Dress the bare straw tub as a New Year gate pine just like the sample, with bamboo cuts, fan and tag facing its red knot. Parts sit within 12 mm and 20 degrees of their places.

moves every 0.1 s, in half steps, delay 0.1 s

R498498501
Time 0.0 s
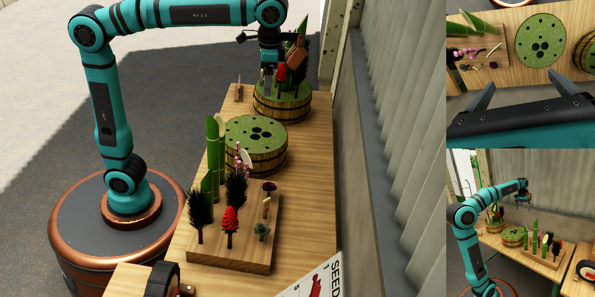C539 R535655518500600500505500600110

R496502493
R492510481499504498500
R485526460500510496500
R476542440499522494460
R464554426500532491460
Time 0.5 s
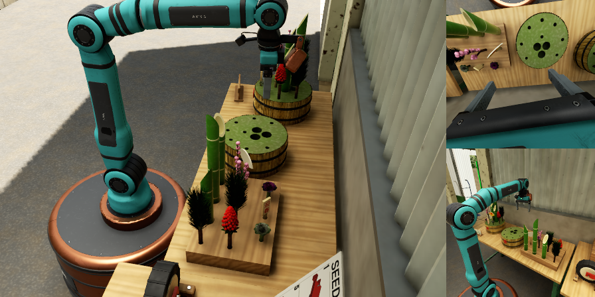C539 R534658514501600500508500600100

R452560424499540489460
R445564432496544489464
R440568444495546487500
R447578454493548488500
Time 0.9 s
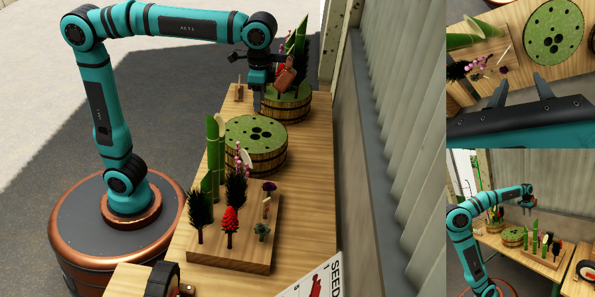C539 R527668502506600499529500596034

R456586458493548488500
R470594457492546489500
R480596459493540490500
R489586467493530492500
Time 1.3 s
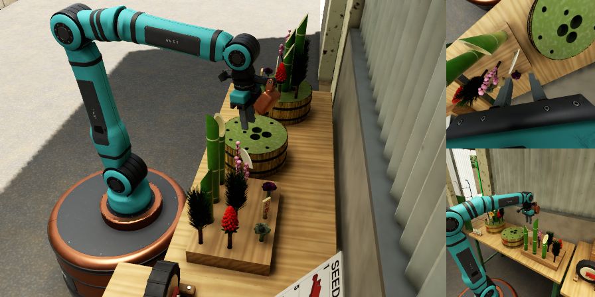C539 R520682495512599493553500584034

R496568480497520495500
R499542489
hold
hold
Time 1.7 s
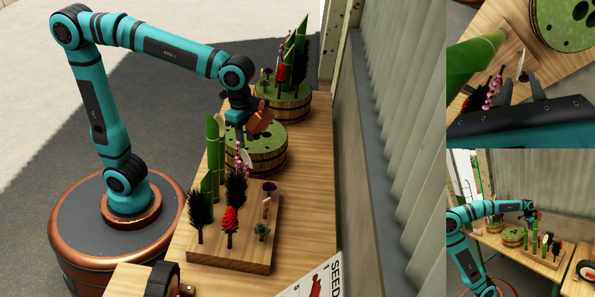C539 R520693491514599490563500578034

hold
hold
R498498501
hold
R496496502
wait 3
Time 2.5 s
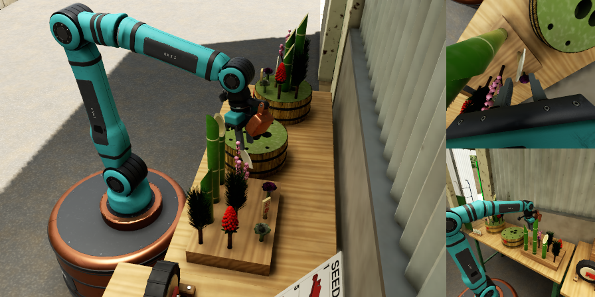C539 R519693491514599489563500578034

R498500501
R498510501
R499524498500498500500
R501542497498496501500
R503556496498494501495
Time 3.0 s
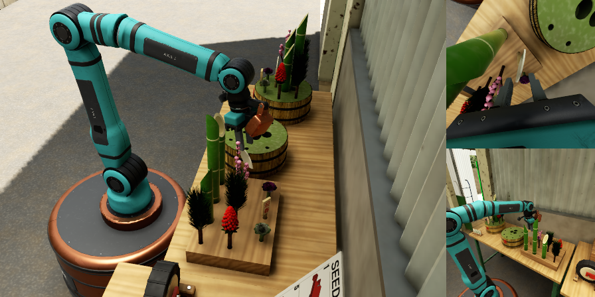C539 R519695491514599490562500578034

R503560496
R502556499500496500495
R499544498
R500530500
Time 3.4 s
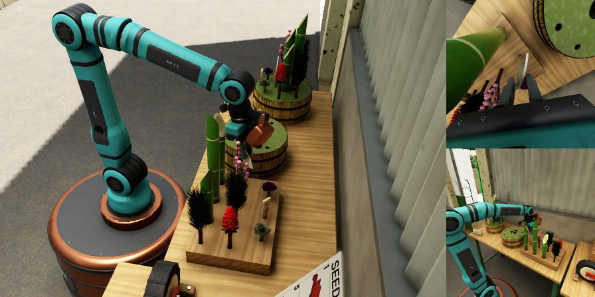C539 R520705491513599489560501580024

R500516500
R500506500
hold
R498498501499500498495
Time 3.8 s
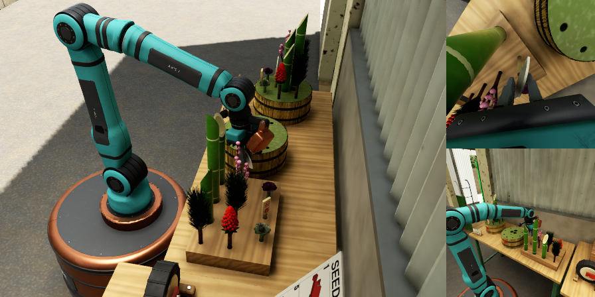C539 R520708490513599490560500580024

hold
R498496501500500500495
hold
R498498501500500500495
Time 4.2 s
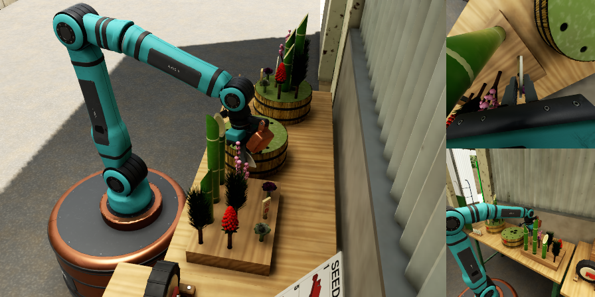C539 R520708491514598489560500580015

hold
R498498501500500500497
hold
R498498501500500500497
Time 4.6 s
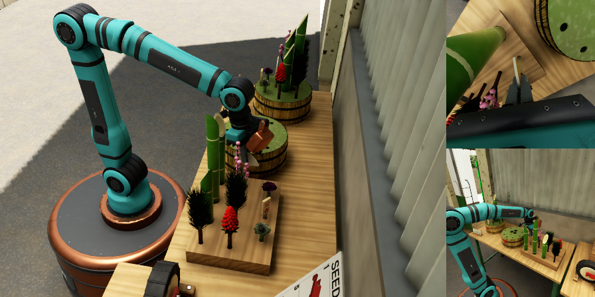C539 R520708491514598489560500580004

hold
hold
R498486501500500500505
R498474501
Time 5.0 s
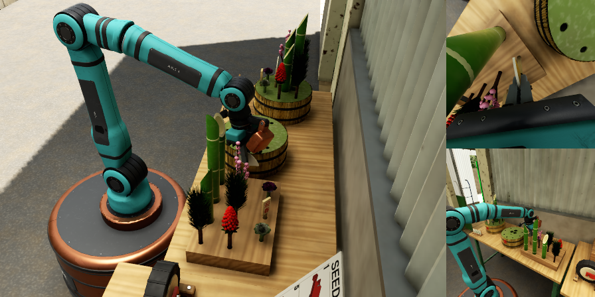C539 R520708491514598489560500580003

R498458501
R497448499
R497438499
R498428501500498500500
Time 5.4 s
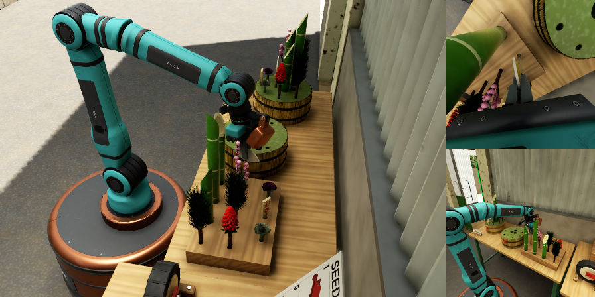C539 R520702491514599489560500580004

R500416509500484500500
R503406519500468500500
R505404534500448500500
R507408546500436500500
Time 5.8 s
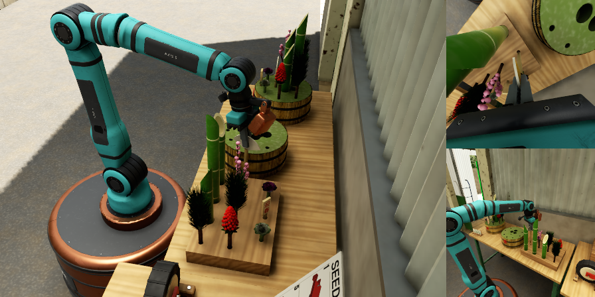C539 R521689492514599491552501586004

R508418557500430500500
R508428564502426499500
R507436567502426499500
R504442566502426499500
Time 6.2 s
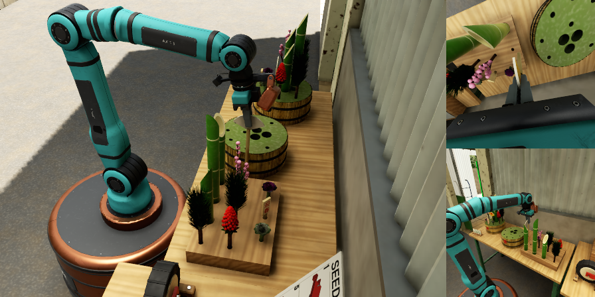C539 R522676501517599497515501599004

R502450567502426499500
R502454567500426500500
R502460570500426500500
R500462571500426500500
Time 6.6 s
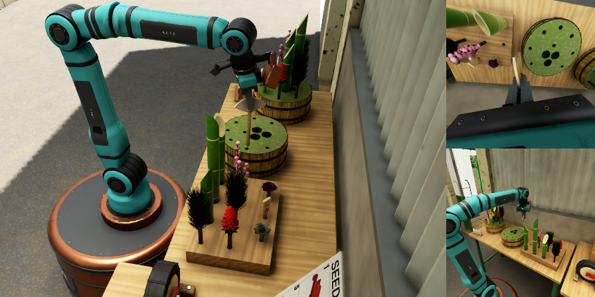C539 R523668512517599504474501597004

R499468573502426499500
R496474577503426501500
R494482581502426499500
R493490583501428502500
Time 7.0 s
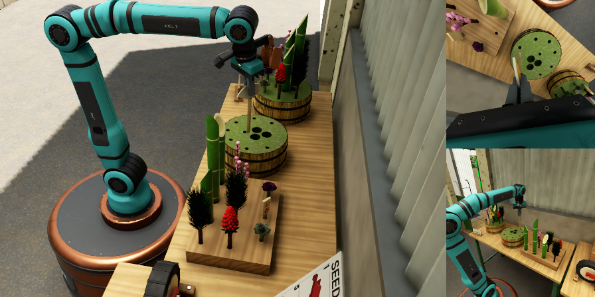C539 R523663523514599510437501578004

R492504589500428500500
R492520589500428500500
R491538584502430499500
R491552575503438501500
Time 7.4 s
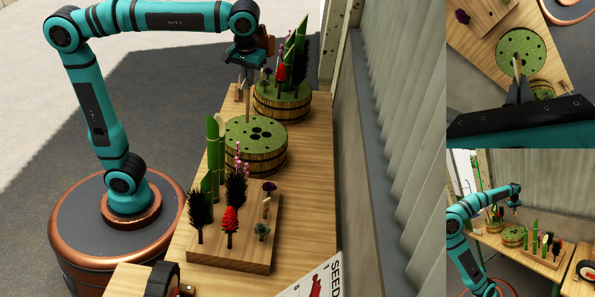C539 R522664538508599514411501546004

R494554556503452501500
R496548534501466502500
R497530515
R496514505500492500500
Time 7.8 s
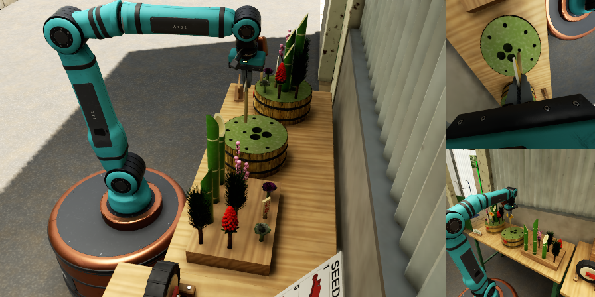C539 R522673546504598517402500520004

hold
hold
hold
hold
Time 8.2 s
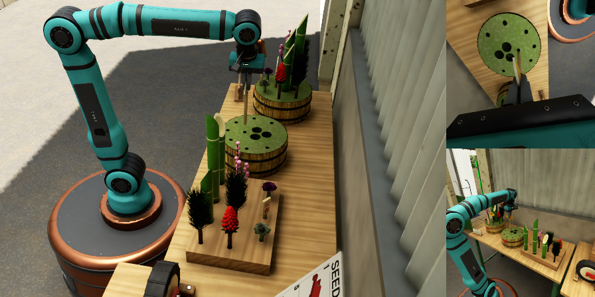C539 R521674547503598517402500519004

R498498501
R498500501
R498512501
R497524499
R497536499
R497538499
R498538501
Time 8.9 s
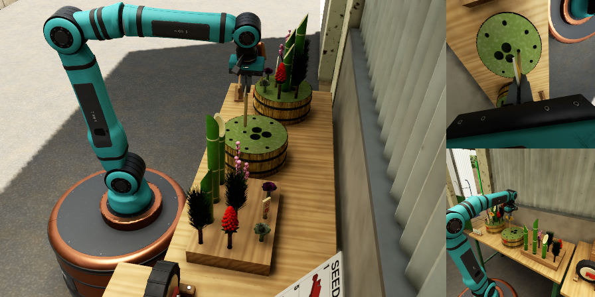C539 R521678547503598517402500519004

R500536500
R500540500
R497542499
R497546499
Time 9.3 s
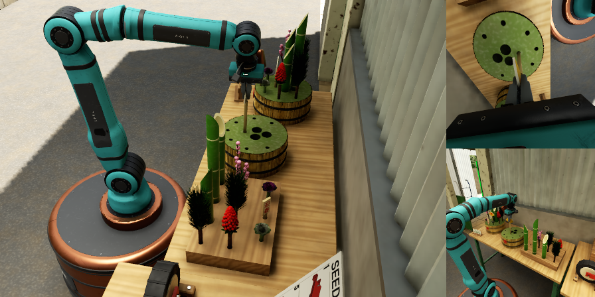C539 R521685547503598517402500519004

R497546499
R498538501
R498528501
hold
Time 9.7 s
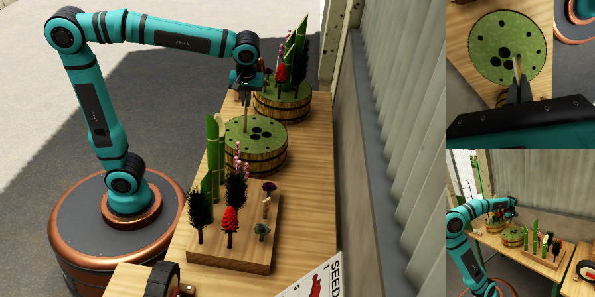C539 R521692547503598517402500519004

hold
hold
R497500499500500500531
hold
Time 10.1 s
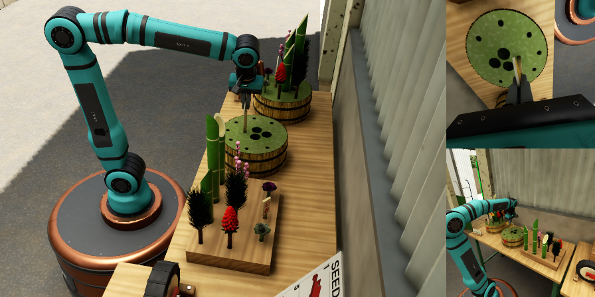C539 R521693547503598517402500519004

hold
hold
hold
hold
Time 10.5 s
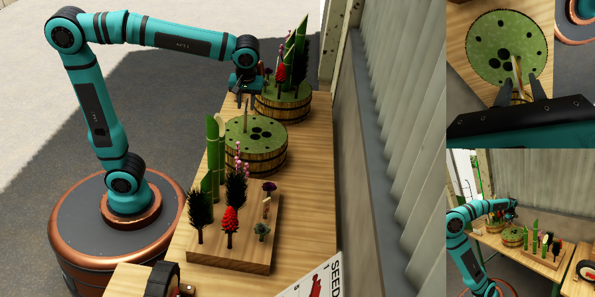C539 R521694547503598517402500519035

hold
R499480498
R498462496
R497432490502506499500
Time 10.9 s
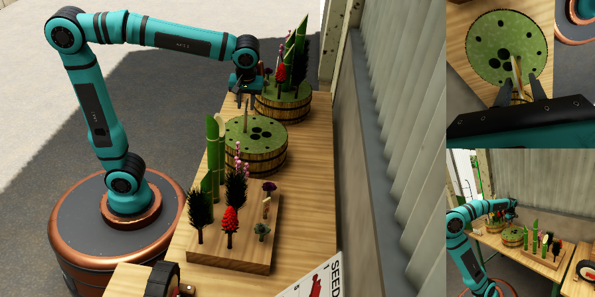C539 R521693547503598517402500519035

R497412481502510499500
R500406462504518498500
R501412440504522498500
R505426409506530499500
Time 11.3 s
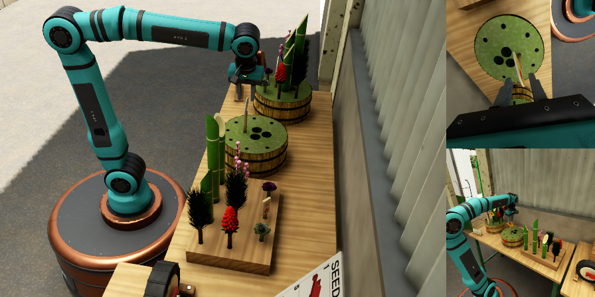C539 R521679543505598518403500525035

R506436385508536498510
R506444369507542496500
R505446363509546495520
R502450362508550493500
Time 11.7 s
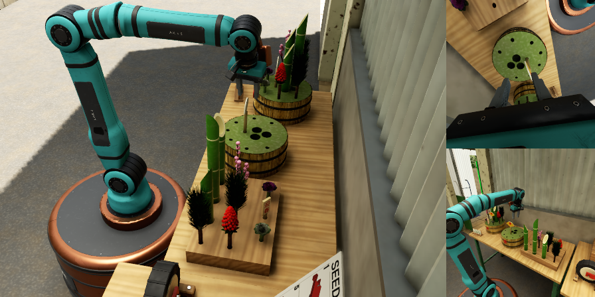C539 R523669525510597521410500543054

R500454361508550493512
R499458364506550494500
R495460366506550494503
R491464366505552493500
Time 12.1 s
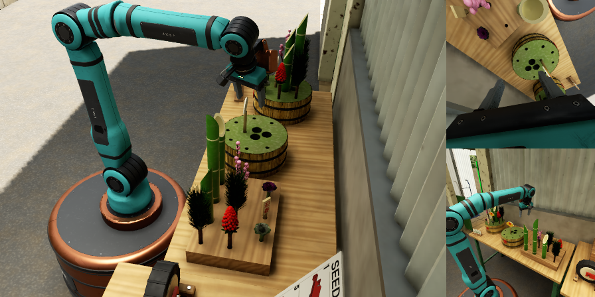C539 R523662503519596522425500566075

R485468364505552493500
R479476361504552491500
R474484360504550491500
R466500359504550491500
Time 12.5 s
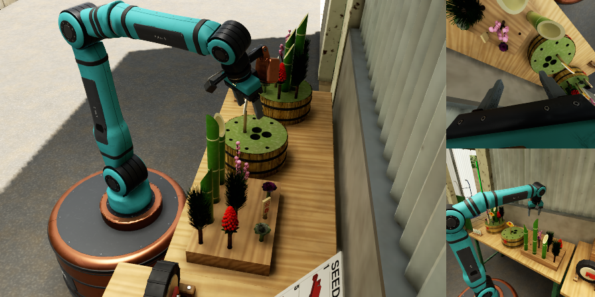C539 R521657481529594518447500585075

R458514361502548492500
R452538371502544492500
R449560386501540493500
R454580411499534494500
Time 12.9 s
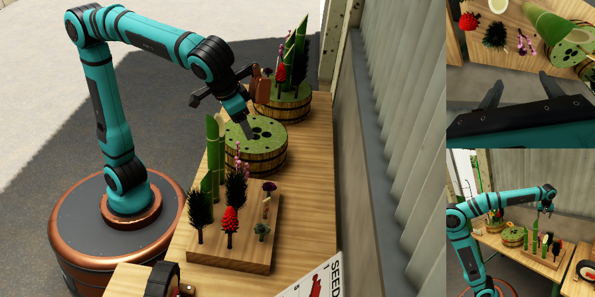C539 R515660459538592512471499596075

R463590436499530494500
R477580462498520496500
R488562482498514496500
R497536495
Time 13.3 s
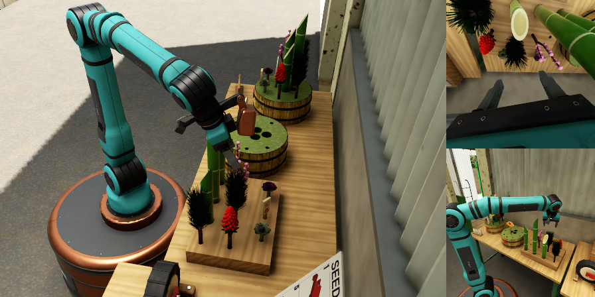C539 R509673448542591506486499599075

hold
hold
hold
R496498502
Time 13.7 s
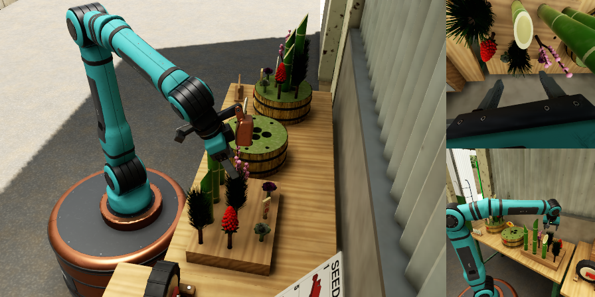C539 R509677447542590505488500599075

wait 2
R502514504
R506532503
R514560504501500502500
R518580504501500502496
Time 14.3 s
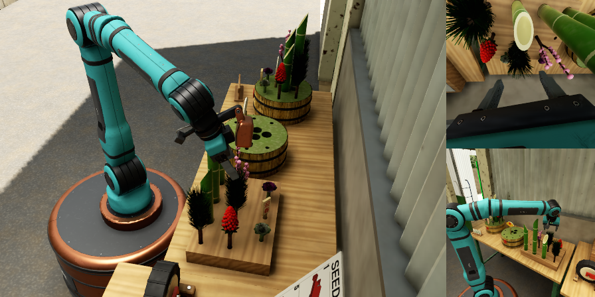C539 R510680448542590505488500599075

R519586506
R516580505
R512560505500500500496
R506542503
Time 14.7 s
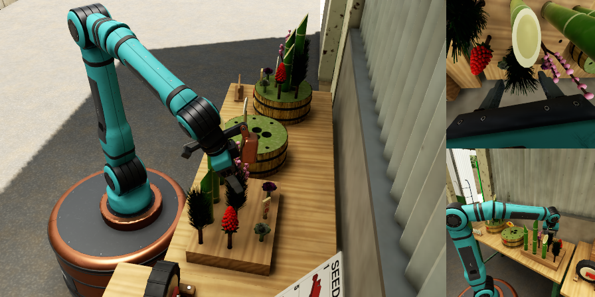C539 R513693448542591505488500599067

R504522503499500498497
hold
hold
R499496503500500500496
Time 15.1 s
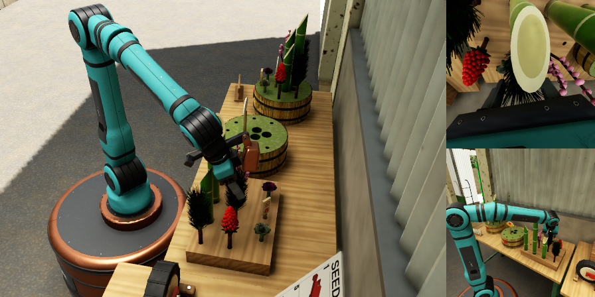C539 R514698448542591505488500599064

hold
R498496501500500500496
hold
hold
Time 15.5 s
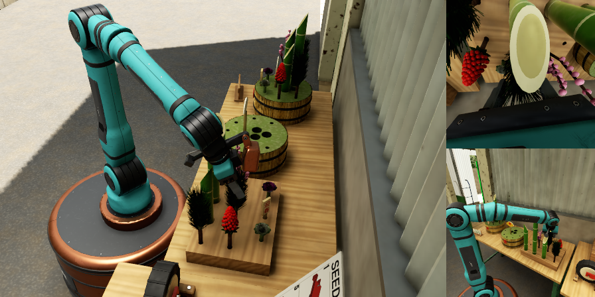C539 R514698448542591505488500599059

hold
R499488503500500500496
R499476503
R499458503
R496446502
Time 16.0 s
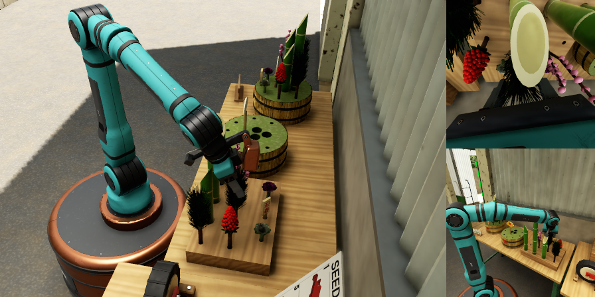C539 R514695448542591505488500599059

R496434502
R499426503
R505414504
R513404507
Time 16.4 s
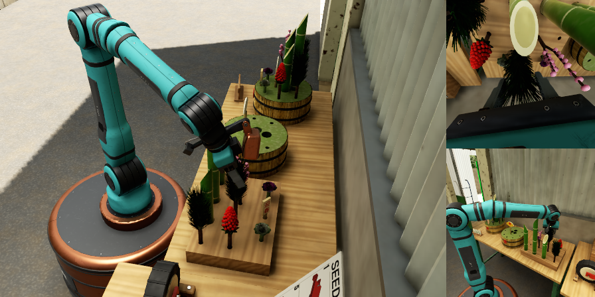C539 R514684448542591505488500599059

R529392516500502500500
R548388529500504500500
R564390550500508500500
R571400568499508498500
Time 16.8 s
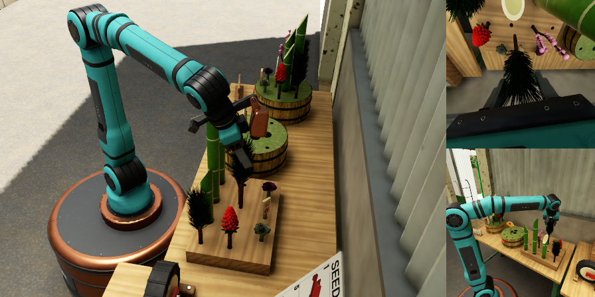C539 R522665453541591504491500600059

R568414588499510498500
R562428605499510498500
R552442620501512497500
R543458629502512499500
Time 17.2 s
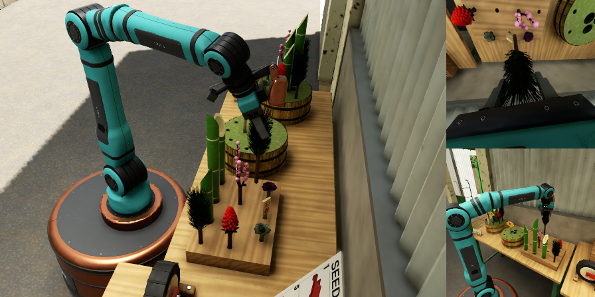C539 R531655467542591501496500600059

R537474635502512499500
R532488638500512500500
R526502640499510498500
R522514641499510498500
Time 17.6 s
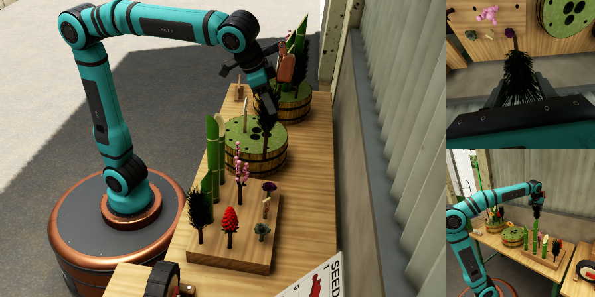C539 R537652489542591498503501600059

R521526639502508499500
R519534635502508499500
R518542625
R515544608
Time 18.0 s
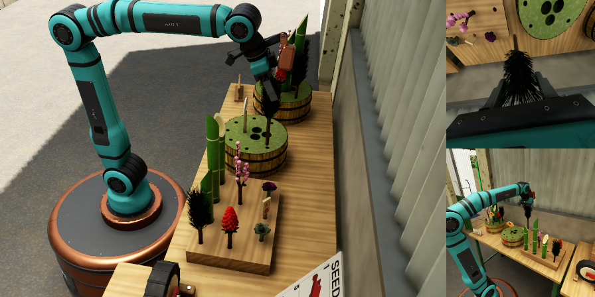C539 R541657511542591496508501600059

R510538581
R507530555
R503518530
hold
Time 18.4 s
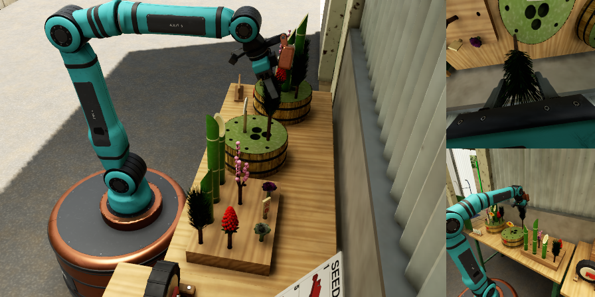C539 R543663522542591496508500600059

hold
hold
hold
R496512502
R496524502
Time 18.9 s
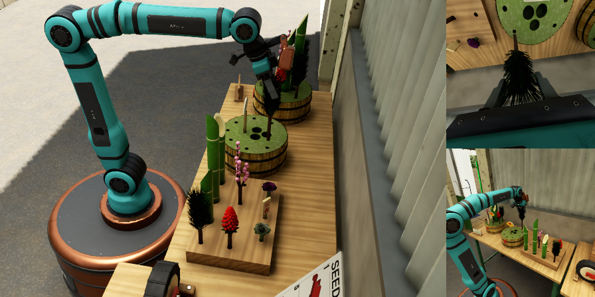C539 R543664522542591497508500600059

R496536502
R496538502
R496538502
R496536500
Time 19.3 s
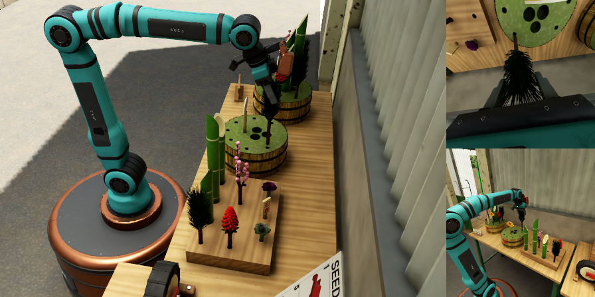C539 R542670522542591497508500600059

R497538499
R497544499
R498548501
R498546501
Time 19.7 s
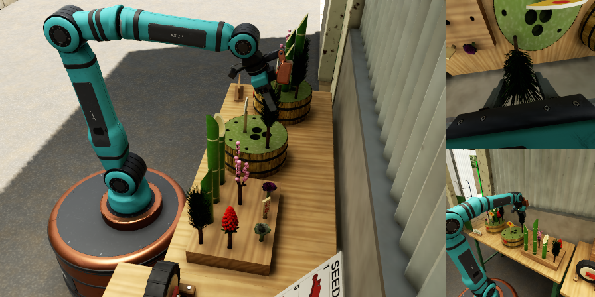C539 R542677522542591497508500600059

R498538501
R498526501
hold
R498504501
